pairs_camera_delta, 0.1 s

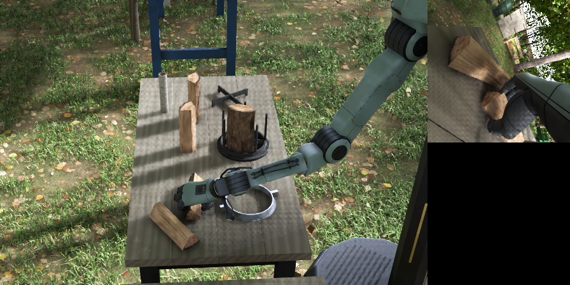R -68 221 2046, -8 39 92, -100 -9 -5, 48, tips 20 23 149, 27 92 150, 5 90 150, -17 85 145. Base. Camera 1412, 0 -81 -59

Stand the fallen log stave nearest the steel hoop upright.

position x=+0 y=-21 z=-12 rotation rx=-8.0 ry=+0.0 rz=+0.0 grip=-15 thumb thumb_x=+1 thumb_y=+28 thumb_z=-7 index index_x=+0 index_y=-20 index_z=-4 middle middle_x=+0 middle_y=-9 middle_z=-2 ring ring_x=+0 ring_y=-3 ring_z=-1 | base forward=+0 left=+0 turn_left=+0.0
